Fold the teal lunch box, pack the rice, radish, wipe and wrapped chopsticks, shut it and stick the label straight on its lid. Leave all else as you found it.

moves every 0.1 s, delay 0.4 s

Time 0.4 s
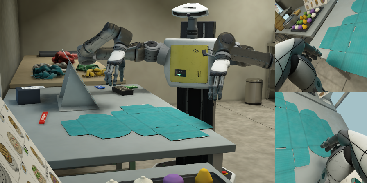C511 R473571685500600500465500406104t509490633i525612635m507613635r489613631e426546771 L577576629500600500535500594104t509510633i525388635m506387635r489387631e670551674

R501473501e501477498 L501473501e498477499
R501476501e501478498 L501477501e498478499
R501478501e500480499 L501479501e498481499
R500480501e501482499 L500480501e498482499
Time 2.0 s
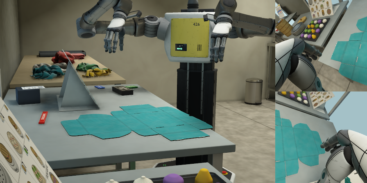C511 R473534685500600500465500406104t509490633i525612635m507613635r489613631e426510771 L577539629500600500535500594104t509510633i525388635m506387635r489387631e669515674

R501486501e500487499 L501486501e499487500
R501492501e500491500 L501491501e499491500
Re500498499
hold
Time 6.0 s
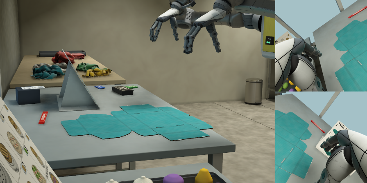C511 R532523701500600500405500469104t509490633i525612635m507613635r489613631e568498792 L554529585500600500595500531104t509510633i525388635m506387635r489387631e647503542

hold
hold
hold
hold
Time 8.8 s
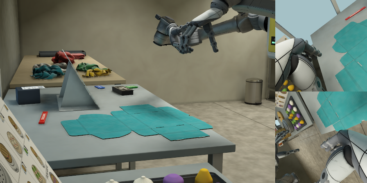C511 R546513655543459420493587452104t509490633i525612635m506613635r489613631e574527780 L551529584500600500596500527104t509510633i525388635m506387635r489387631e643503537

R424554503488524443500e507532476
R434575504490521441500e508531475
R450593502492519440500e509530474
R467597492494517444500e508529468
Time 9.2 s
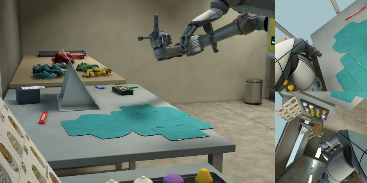C511 R509514651470433433531560426104t509490633i525612635m506613635r489613631e575539770 L551529584500600500596500527104t509510633i525388635m506387635r489387631e643503537

R484590478495513448500e506525460
R497577471499509451500e500513459
R507566471503506452500e494500463
R520556470504502454500e491493466
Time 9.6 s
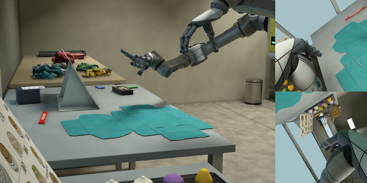C511 R483553652413479456542515411104t509490633i525612635m506613635r489613631e578551759 L551529585500600500596500527104t509510633i525388635m506387635r489387631e643503537

R521544480506502456500e486484471
R513527496510503459500
R507513510512504463500
R507502516511505466500e479464485
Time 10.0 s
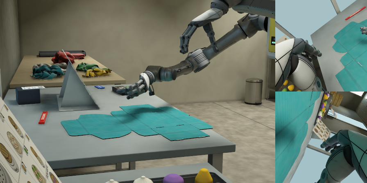C511 R485587639417542464534488407104t509490633i525612635m506613635r489613631e577554743 L551529584500600500596500527104t509510633i525388635m506387635r489387631e643503537

R509494516510506469500e482465486
R511488515510506473500e484468485
R512485513508505476500e488472486
R511484512507504479500e491474486
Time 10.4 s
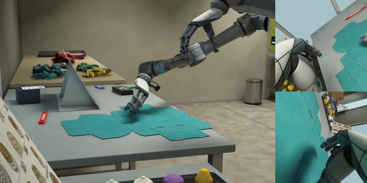C511 R490597641451584478521486403104t509490633i525612635m506613635r489613631e570542737 L551529584500600500596500527104t509510633i525388635m506387635r489387631e643503537

R509484510506503483500e493478485
R508485508505503487500e495483488
R507487506503502490500e496487489
R505491505502501494500
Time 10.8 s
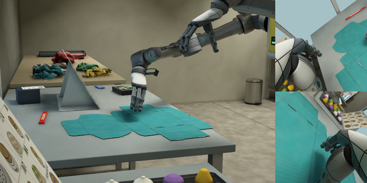C511 R496594646481598490510492401104t509490633i525612635m506613635r489613631e565533734 L551529584500600500596500527104t509510633i525388635m506387635r489387631e643503537

R503494503501501497500
hold
hold
hold
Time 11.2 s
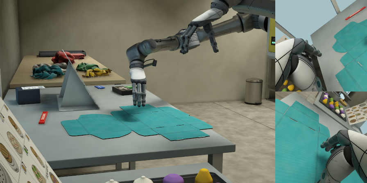C511 R500588650499600497506497400104t509490633i525612635m506613635r489613631e562525732 L551529584500600500596500527104t509510633i525388635m506387635r489387631e643503537

hold
hold
R502498502
R503498502
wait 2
L498509503t500499500i500501500m500501500r500501500
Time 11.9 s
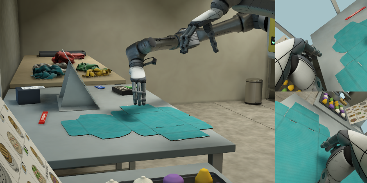C511 R500588650500600497505497400104t509490633i525612635m506613635r489613631e562524732 L551529584500600500596500527104t509510633i525388635m506387635r489387631e643503537

L495520505501499501500t500497501i500502501r500504500
L492528506t500487503i500507502m500505500r500504500
L491533506501499501500t501496500i500504500m500503500r500502500
L490535508501498501500t500498500i500504500m500505500r500504500
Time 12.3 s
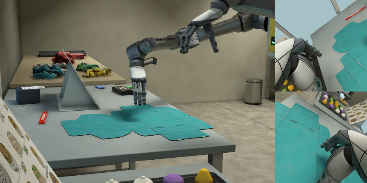C511 R500588650500600497505497400104t509490633i525612635m506613635r489613631e562525732 L551529584500600500596500527104t509510633i525388635m506387635r489387631e643504537

L490536508501498501500t499500500m500501500r500505500
L490536508502499502500t500502499i500499499m500501500r500501500
L490536507502499502500t500498499i500502500m500503500r500502500
L490536507501498501500t500499499i500504500m500505500r500505500e495522510
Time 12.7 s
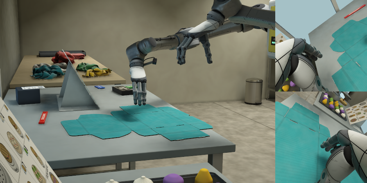C511 R500588650500600497505497400104t509490633i525612635m506613635r489613631e562525732 L547542587499600502596500529093t510502635i525394636m506391635r489391631e640514539

L490536508501498501500t501497500i500505500m500505500r500505500e494521511
L490536508501498502500t501496500i500504500m500505500r500505500
L490536507501499502500t501496500i500505500m500505500r500505500
L490536507502499502500t501496500i500505500m500505500r500505500
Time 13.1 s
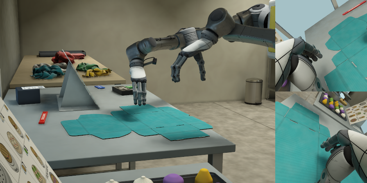C511 R500588650500600497505497400104t509490633i525612635m506613635r489613631e562524732 L542559590498600504595501531091t510502634i525395635m506394635r489395631e639524543

L490535507502498502500t501496500i500505500m500505500r500505500
L490535507t501496500i500505500m500505500r500504500
L491534507501499502500t501496500i500505500m500505500r500504500e495519515
L492529506501499502500t501496500m500504500r500503500e496515512
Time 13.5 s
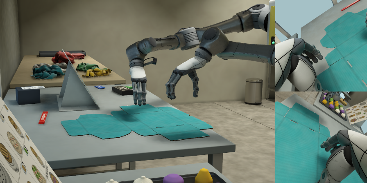C511 R500588650500600497505497400104t509490633i525612635m506613635r489613631e562525732 L537575593496600506594501533080t511498634i525402635m506401635r489402631e637534548

L494523505t500497500m500501500
L497513503501499501500t500491500i500505500m500503500
Lt500499500i501500500m500501500
Lt500499500i500499500
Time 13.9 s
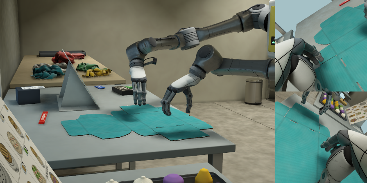C511 R500588650500600497505497400104t509490633i525612635m506613635r489613631e562525732 L533591596495600508594502535069t511493634i525408635m506407635r489407631e636542554

Lt500502500m500499500
hold
hold
L501498501
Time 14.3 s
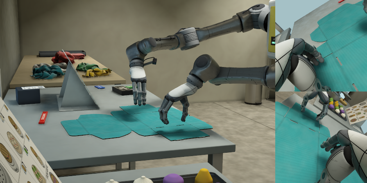C511 R500588650500600497505497400104t509490633i525612635m506613635r489613631e562525732 L531595597494599509593502536060t512487634i525411635m506410635r489408631e636544555

hold
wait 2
R502506502t500503501i500497501m500496500r500497500 L502506502
R502513503t500504501i500498501m500499500r500494500 L502512503
R502518502t500514503i500493502m500496500 L502514503
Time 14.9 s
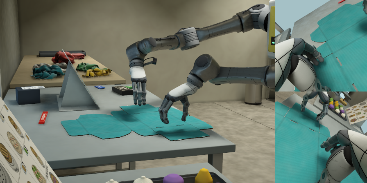C511 R500588650500600497505497400104t509490633i525612635m506613635r489613631e562525732 L531595597494599509593503536063t512489634i525409635m506409635r489408631e636544555

R502519502t500501500i500499500r500499500 L502512502
R503518503t500501499i500498499m500494500r500497500 L502511501
R503516502t500501498i500497498m500495500r500495500 L501508500
R502513501t500502499i500497498m500495500 L501504500
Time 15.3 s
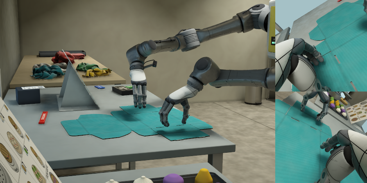C511 R500592651500600497505497400100t509493634i525609636m506611635r489609631e563526732 L531599597494599509593502536064t512489634i525409635m506409635r489408631e636546556

R502510501t501503500i500497498m500495500r500495500 L501504500
R502508500t501503500i500501499m500496500
R501507500i500499500m500499500
R501504501t500508501i500496500m500499500
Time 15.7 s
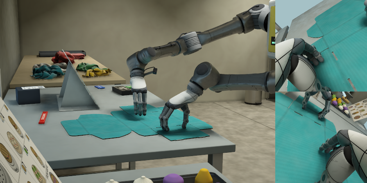C511 R501601651500600497505497400087t510499634i524601636m506604635r489604631e565531729 L532603598494599510593502536064t512489634i525409635m506409635r489408631e637548558

Rt501513501i500493500m500497500
Rt500503501i501500500m500499500
Rt500503500m500499500
R501504500i500504500 Lt500501500
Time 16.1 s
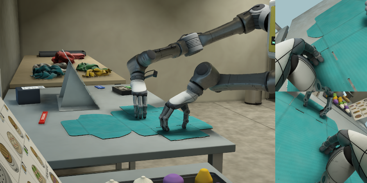C511 R501603651500600498505498400084t510499633i524599635m506601635r489600631e565532727 L532603598494599510593502536064t512489634i525409635m506409635r489408631e636548558

R501507501t501504500 L501507500
R503509502 L502509501
R512509505499501500500t501505501 L511510503499501500500
R524509508499502499500t501505501e503511537 L520510505500503500500m501501501
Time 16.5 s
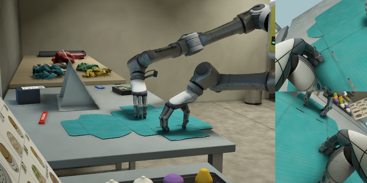C511 R501603651500600498505498400083t510500633i525599635m506599635r489600631e565532727 L532603598494599509593502536064t512489634i525409635m506409635r489408631e636548558

R533509511499503499500t501504501m501500501 L526509506500503500500t499504501
R536509510500503498500 L528509507500503500500t499506501m500504501e518505491
R536508509500503498500i501499500 L528510507500503500500t499508501m500505500e517504492
R535508509501503498500m502501502 L527510506501503500500t498510501m499504500
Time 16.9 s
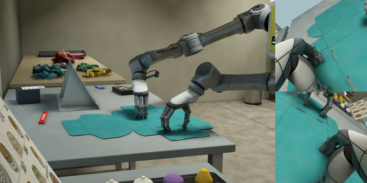C511 R505603652499600497503497400081t511502634i524600635m505600634r489600631e565534735 L535603598494599509594503534061t513485633i525409635m507406635r489408631e639549556

R535508509501503498500 L527510507501503499500t498512501m499503500
R535508510500503498500 L527510507500503500500t498513500
R535509510500503498500 L528510507500503500500t498514500m500501500
R534509509501503498500m502501501 L527510507500503500500t498514500
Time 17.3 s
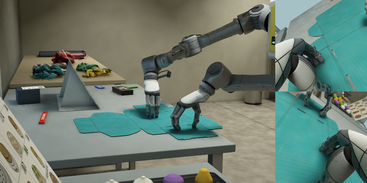C511 R518603656498600497498497400081t511502634i525600635m506599635r489600631e568536752 L546603601494599509596503529057t513483634i525409635m507410636r489408631e646549552

R531509508 L525510507501502500500t498515500m500499500
R527509507501502498500 L522510505501502500500t498515499m500498500
R518509505t500503500 L514510504t498515499
L507510502t498516499m500497500e505503500
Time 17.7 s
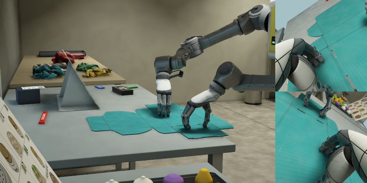C511 R531603660498600496493496400080t511503634i525600635m507600636r489600631e572539763 L556603603495599509597503524058t513485634i525409635m506412635r489408631e653550549

Lm500496500
Rt500502500m501500501 Lt498515499
Lm501496501
R500508500501499498500 L502509501500498501500t498515499
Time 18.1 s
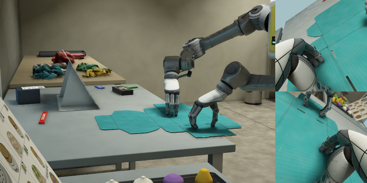C511 R538603662498600496491496400080t511503634i525600635m507600635r489600631e575541767 L561603604496599510597502522061t512488634i525409635m506411635r489408631e656549547

R495508499501497498500 L500509501500497501500t499504501i500502500m500499501
R491508499501497498500t500502500 L498509501500497501500t500494501i500504500m500501501
R490509499502497499500 L497509501500497501500t501486500i500507500m500503500
R493509499m499502501 Lt501483499i500507500m500503500
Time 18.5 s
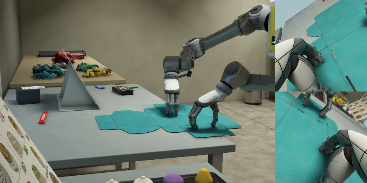C511 R537603661498600496492496400081t511503634i525600635m507600635r489600631e575541767 L561603605496599510597502523065t512490634i525409635m507410635r489408631e655549547

Lt501485499i500504500
R498508501501500499500m498503501 Lt501488499i500499500m500501500
Rt500502501m497504502 L499509500501499501500t501491500i500496500
Lt500493500i500495500m500499500
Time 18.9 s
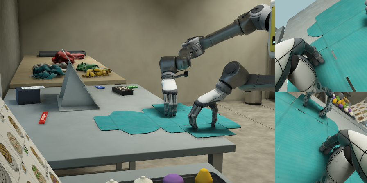C511 R535603660499600496496496400080t511503633i525600635m509598635r489600631e573539764 L560603605496599509596502527062t512491634i525416635m507411635r489408631e654550548

Rm496504502 Lt500494500m500499501
R499509502 L500508501t500495500i500498500
R499511502 L502501502499500502500t500496500i500498500m500498501
R499513502m497504501 L505493505499500504500t500498500i500496500m500496501r500499500
